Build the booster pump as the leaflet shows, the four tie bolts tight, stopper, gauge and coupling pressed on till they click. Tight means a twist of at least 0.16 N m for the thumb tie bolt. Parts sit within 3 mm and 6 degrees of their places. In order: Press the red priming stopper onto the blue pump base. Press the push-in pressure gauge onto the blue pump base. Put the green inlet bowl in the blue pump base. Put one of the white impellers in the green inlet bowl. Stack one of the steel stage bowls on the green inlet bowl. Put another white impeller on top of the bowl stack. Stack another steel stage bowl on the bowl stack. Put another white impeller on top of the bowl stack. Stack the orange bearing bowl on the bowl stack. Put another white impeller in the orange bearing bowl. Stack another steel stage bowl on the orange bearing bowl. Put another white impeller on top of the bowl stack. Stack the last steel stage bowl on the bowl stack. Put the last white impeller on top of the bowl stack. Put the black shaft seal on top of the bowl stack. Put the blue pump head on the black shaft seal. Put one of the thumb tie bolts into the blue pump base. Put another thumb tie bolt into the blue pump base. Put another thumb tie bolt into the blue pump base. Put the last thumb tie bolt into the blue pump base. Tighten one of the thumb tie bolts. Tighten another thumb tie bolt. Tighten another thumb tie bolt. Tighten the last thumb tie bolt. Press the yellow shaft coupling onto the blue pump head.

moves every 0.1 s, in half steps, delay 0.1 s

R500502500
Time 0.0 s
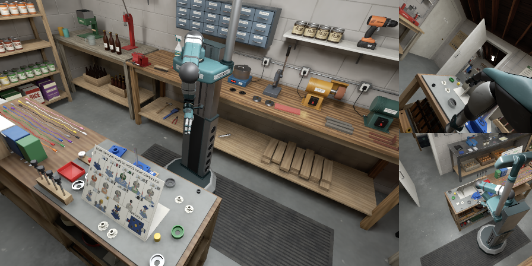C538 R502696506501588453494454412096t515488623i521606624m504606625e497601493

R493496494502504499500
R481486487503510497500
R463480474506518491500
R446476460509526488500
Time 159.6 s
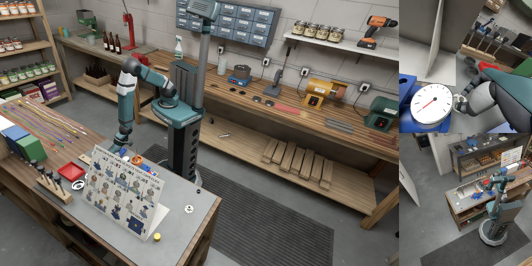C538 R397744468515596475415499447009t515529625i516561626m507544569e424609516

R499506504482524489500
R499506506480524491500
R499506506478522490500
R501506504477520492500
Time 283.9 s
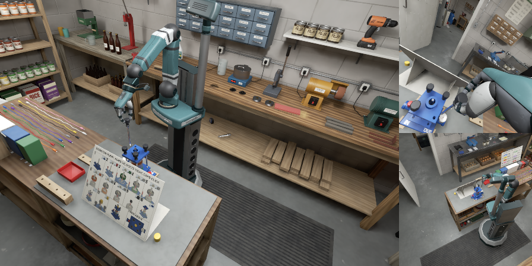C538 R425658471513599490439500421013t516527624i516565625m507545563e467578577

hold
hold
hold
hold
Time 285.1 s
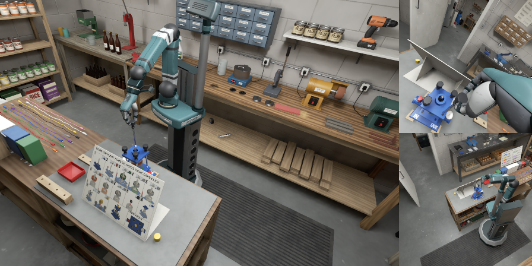C538 R430661471514599494444503417013t516527624i516565625m507545563e467578576

hold
hold
hold
R500522500
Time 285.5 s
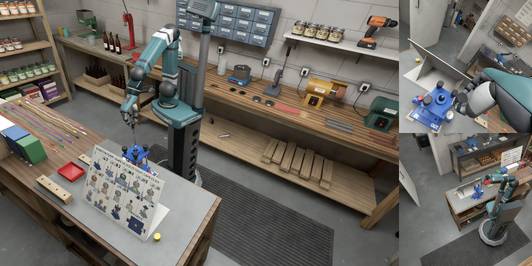C538 R430662471514599494444503417013t516527624i516565625m507545563e466578576

R500544500
R500564500
R498574500
R500580500
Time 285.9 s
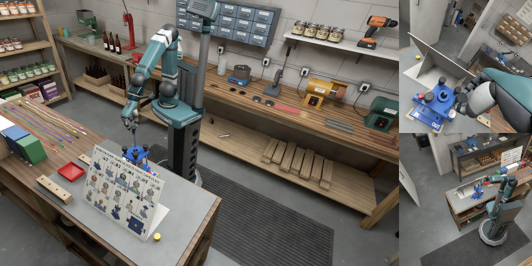C538 R430672471514599494444504417013t516527624i516565625m507545563e465578572

R500580500
R500570502
R500556502
R500538502
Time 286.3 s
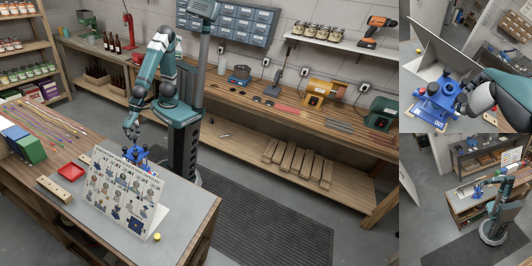C538 R430687471515599495444504417013t516527624i516565625m507545563e461578563

R500524500
R500514500
R500512500
hold
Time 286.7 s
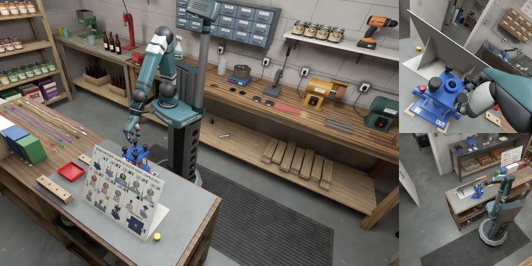C538 R430692471514599494444503417013t515527624i516564625m507545563e459579558

hold
R500502500
hold
hold
hold
R500502500
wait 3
Ri501491498
R500504500t501505499i500496499
R500506500t500499500i500501500
Rt500497500i500502500
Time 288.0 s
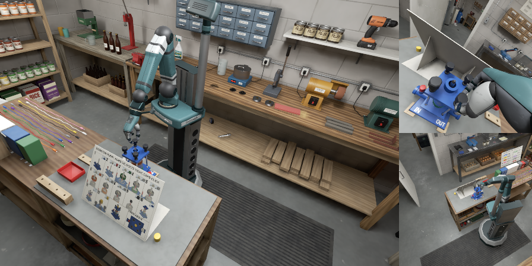C538 R430692471514599494444503417013t516527624i515565625m507545563e459579558

Rt500496500i500504500
Rt500492500i500508500m500499503
Rt500495500m500499507
Rm500498507
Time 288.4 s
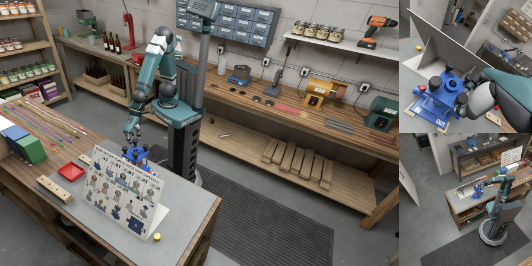C538 R430692471514599494444503417022t515521624i515571625m507544565e459579558

Rm499500506
R498494500m499500505
R500480500
R500472500m500500502
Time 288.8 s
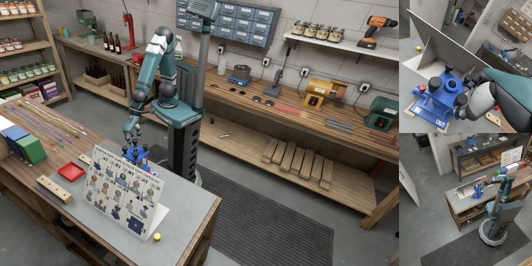C538 R430691471514599494444503417025t515519624i515574625m506543573e459579558

R500472500
R500482500
R500492500
hold
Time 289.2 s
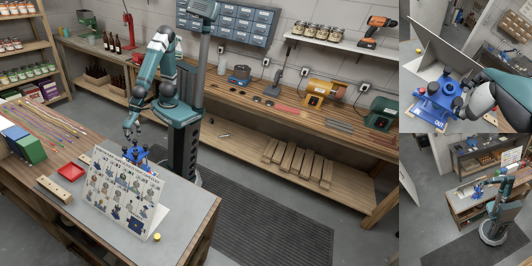C538 R430686471514599494444503417025t515519624i516574625m506543574e461578562

hold
R500504500500498502500t500501500i500499500
R501510502499494504500t500503500i500497500
R503518505498492508500t500507499i500493499m500500498
